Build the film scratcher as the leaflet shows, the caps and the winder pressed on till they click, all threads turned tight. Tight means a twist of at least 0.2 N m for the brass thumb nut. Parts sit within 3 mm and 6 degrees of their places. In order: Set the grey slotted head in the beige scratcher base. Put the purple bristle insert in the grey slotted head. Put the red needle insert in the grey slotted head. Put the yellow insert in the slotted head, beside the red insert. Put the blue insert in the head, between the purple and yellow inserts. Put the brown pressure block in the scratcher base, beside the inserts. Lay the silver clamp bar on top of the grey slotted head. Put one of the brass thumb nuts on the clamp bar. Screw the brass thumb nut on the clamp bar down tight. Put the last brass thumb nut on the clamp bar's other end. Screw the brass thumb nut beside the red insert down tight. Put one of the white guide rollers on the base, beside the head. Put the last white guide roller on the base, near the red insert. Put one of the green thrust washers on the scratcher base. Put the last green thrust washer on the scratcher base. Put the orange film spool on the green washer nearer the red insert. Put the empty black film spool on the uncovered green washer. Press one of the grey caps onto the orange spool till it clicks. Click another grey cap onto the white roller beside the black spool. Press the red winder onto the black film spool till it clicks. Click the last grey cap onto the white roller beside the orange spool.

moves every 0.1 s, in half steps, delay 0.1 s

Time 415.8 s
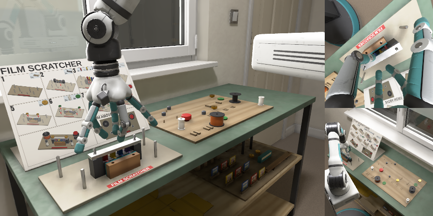C517 R466561393504600501434502575036t500474647i608465633m516521647r485521647l396466636e536426392

Ri502499498
hold
hold
Rt500491503i497501503m505507503r495507503l502501501
Rt500473506i488504509m517524506r483524506l510503508
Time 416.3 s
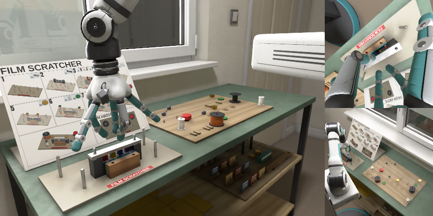C517 R466561393504600501434502575037t500473647i612464630m516522647r484521647l389464631e536426391

Rt500453504i479507514m529540503r471540503l519506512
Rt500449497i477507514m531543497r469543497l520506511
Ri484505509m522531494r478531494l512504506
Rt500480495l507502502
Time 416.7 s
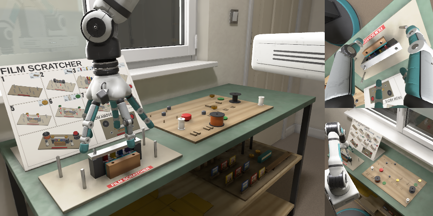C517 R466561393504600501434502575139t500422650i591470644m545563651r455562651l411471646e536426392

Rt500491497
Rm502502499
R503494500t500506500i498501500m500499499r500499499l502501500
R509484508t500512500i495502500m498496500r502496500l505502500
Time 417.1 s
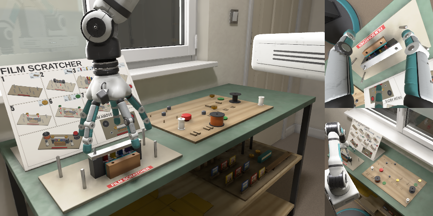C517 R466561393504600501434502575158t500409646i586472647m552573647r448572647l415472647e536426392

R517474520t500513500i492503500m495493500r504494500l508503500
R530466538500504500500t500510500i490503500m494492500r506492500l509503500
R544466556499506501500t500506500i490503500m494492500r506492500l509503500
R558478576500506503500t500505500i490503500m494492500r506492500l510503500
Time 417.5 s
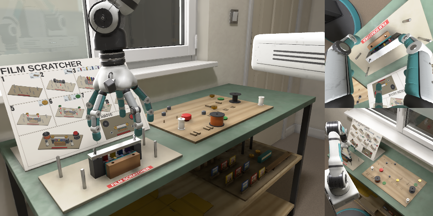C517 R470555399504600500435502576140t500424647i576476647m547564647r453564647l425475647e539421394

R569492591501506501500t500504500i490503500m494492500r506492500l509503500
R575498599500508500500t500504500i490503500m494492500r506492500l509503500
R576498601500508500500t500505500i490503500m494492500r506492500l510503500
R578498602501508501500t500507500i490503500m494491500r506492500l510503500
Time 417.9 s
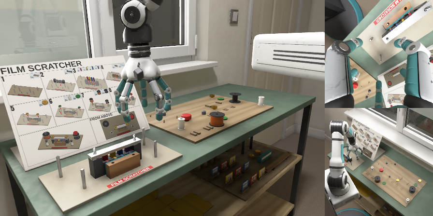C517 R485554419502600500439501579121t500430647i564479647m540555647r460555647l436479647e547414403

R578498602501508501500t500508500i490504500m494491500r506491500l510503500
R578498602501508501500t500508500i489504500m494491500r506491500l510503500
R578498602500508500500t500508500i489504500m493491500r507491500l510504500
R578498602500508500500t500508500i489503500m493491500r507491500l511504500
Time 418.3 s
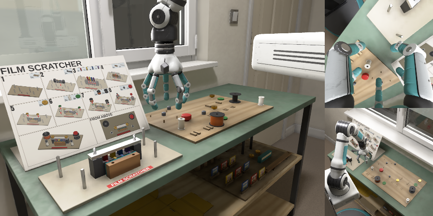C517 R502554442501600500444501583098t500439647i551483647m532544647r467544647l448483647e556410414

R578498602503508500500t500508500i489503500m493491500r507491500l511504500
R579498600503508500500t500509500i489504500m493490500r507490500l511504500
R576498601501508501500t500510499i488504499m493490499r507490499l511504499
R578498602500508500500t500511499i494502499m495494499r507491499l508502499
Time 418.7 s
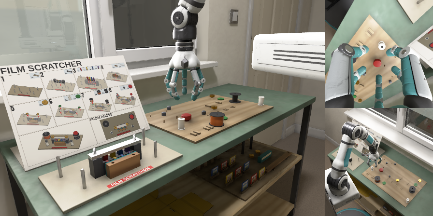C517 R518554464500600500449500586073t500450647i539488647m524533647r476534647l460487647e564408425

R578498602501508499500t500511500i494502500m496495500r504495500l506502500
R578498602501508499500t500511500m497496500r503497500l505501500
R576500601503506500500t500502501i499500500m499499500r501499500l502501500
R576502601503508500500t500503499i492502498m495493498r505493498l508503498
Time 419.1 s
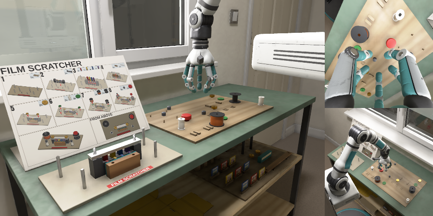C517 R535554486500600499454500589053t500463646i532490647m519527647r481527647l468490647e572410436

R573506598501508499500t500501500i499500500m500499500r500499500l501500500
R566520586501506499500t500505500
R555538571501506499500
R538556550t500501499i498501499m499498499r501498499l503501499
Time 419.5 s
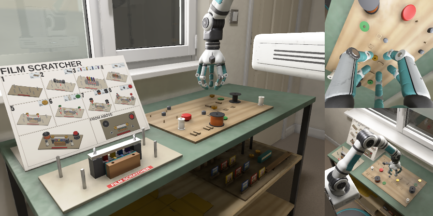C517 R550557506500600500459500591048t500466646i530490647m518525646r482525646l470490647e579415447

R526568531501502501500t500501500i501500500m500501500r500501500l499500500
R515566513t500501500i501500500l499500500
R504556504
R501540499
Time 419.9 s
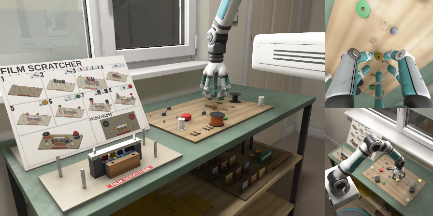C517 R554571513500600499460500592047t500467646i530490646m518526646r482525646l470490646e579426456

R501524499
hold
hold
hold
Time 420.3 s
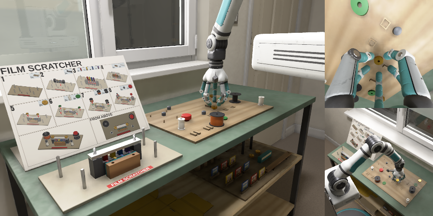C517 R554576513500600500460500592048t500468646i530490646m519526646r482526646l469490646e578430459

R501504499t500503500i497501500m498497500r502497500l503501500
R501512499t500504500i496501500m498496500r502496500l504501500
R501518499t500504500i496501500m497496500r502496500l505501500
R503518500t500504500i496501500m497496500r503496500l505501500
R503514500t500504500i496502500m497496500r503496500l505502500
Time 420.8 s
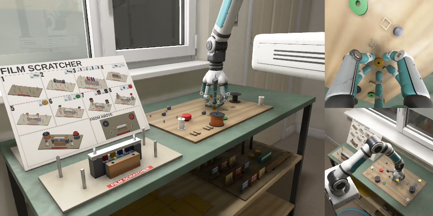C517 R554579513500600500460500592041t500471646i527491646m517523646r483523646l473491647e578431460

R503510500t500504500i496502500m497496500r503496500l505502500
R501504499t500504500i495502500m497496500r503496500l505502500
Rt500504500i495501500m497496500r503496500l505502500
Rt500504500i495501500m497496500r503496500l505502500
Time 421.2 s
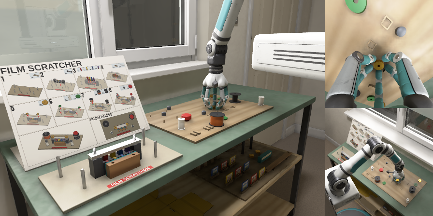C517 R554581513500600500460500592030t500476646i523493647m513518647r487518647l478493647e577433461

Rt500504500i495501500m497496500r503496500l505502500
Rt500504501i495502500m500499500r503496500l501500500
Rt500502499i496501498m498497498r502497498l505501498
Rt500505496i491503494m494492494r506492494l511503494
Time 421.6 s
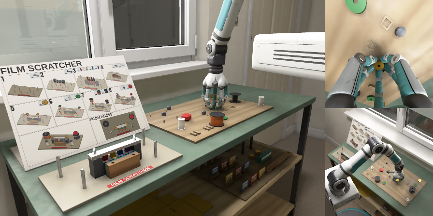C517 R554581513500600500460500592023t500480647i519494648m512516648r489515648l481494648e577433461

Rt500509494i486505491m490487491r509488491l516505491
Rt500510494i485505491r509487491l516506490
Rr509488492
R503496500l515506491
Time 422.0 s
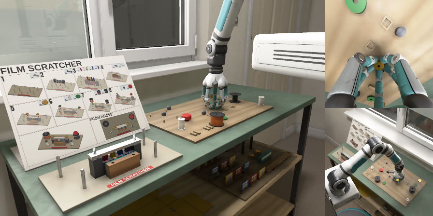C517 R554581513500600500460500592021t500481646i518494646m510515646r489514646l482494647e577433461

R503492500
R501484499r508488492
R501478499
R501476499
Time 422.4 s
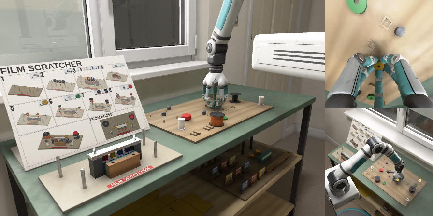C517 R554580513500600500460500592021t500481645i518494646m510515646r490514646l482495646e577432460

R504478498
R503484500
R501494499
hold
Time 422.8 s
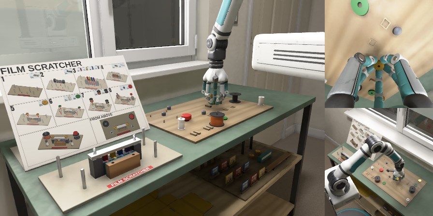C517 R554576513500600500460500592021t500481645i518494646m510515646r490514646l482495646e578429459

Rt500509496i486506492m492487493l515504492
R501496499
R501484496500496500500
R497468489500490500500
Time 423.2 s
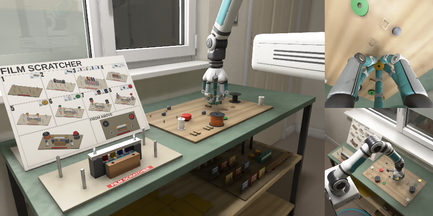C517 R554575512500600500460500592021t500481646i518494646m511515646r490514646l482494646e578429459

R484440475500476500500
R474418458500460500500
R458414436500438500500
R447428421500420500500
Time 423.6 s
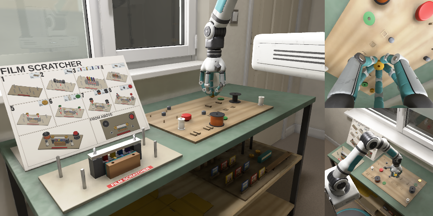C517 R550562506500600501440499580021t500481646i518494646m511515647r489514646l482494647e578420451

R438454410499410499500
R435476404499404499500
R434490403500402500500
R435496402499402501500
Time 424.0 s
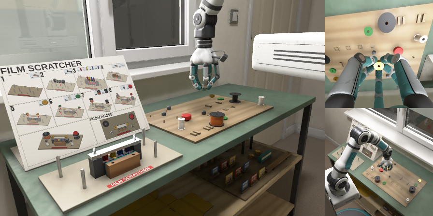C517 R535553486500600501403500523021t500481646i518494646m511515647r489514646l482494647e574410437

R435498402497402500500l515506491
R435498402497402500500
R434498403499402501500
R435498402499402501500
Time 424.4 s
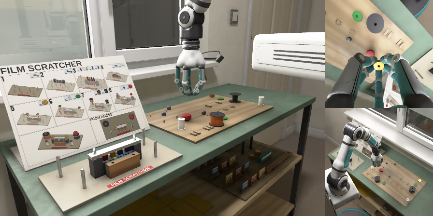C517 R521553465500600500413500451021t500481646i518494646m511515647r490514646l482494646e567408427

R435498402499402501500m493487491
R435498402499402501500
R434498403499402501500
R434498403499402501500
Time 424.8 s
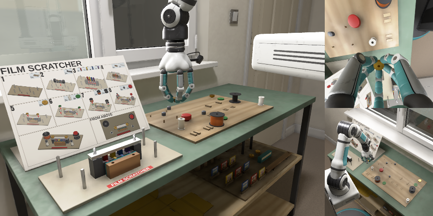C517 R506553443500600500469500405021t500481646i518494646m511514646r490514646l482495646e560408417

R435498402499402501500
R435498402499402501500
R436498403499402501500
R437498406499406501500
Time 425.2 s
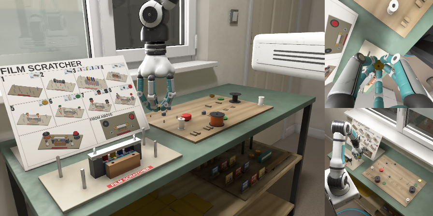C517 R491553422500600500542500409021t500481646i518494646m511514646r490514646l482495646e553410407

R443502417499416501500
R454510429500430500500
R467524449499448501500m492488493l515504492
R480536469499466501500
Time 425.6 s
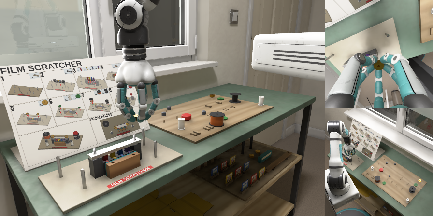C517 R479555405500600501586500448021t500481646i518494646m511514646r490514646l482495646e546414398

R491534486499484501500
R498522496
R503508500
hold
